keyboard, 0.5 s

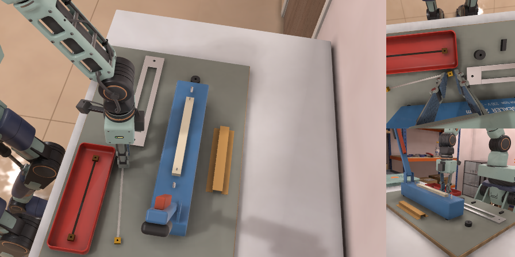R -100 944 573, -1 100 0, -3 0 100, 24. Base. Camera 988, 6 82 57, 100 -7 0

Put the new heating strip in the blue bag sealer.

> f3 x15
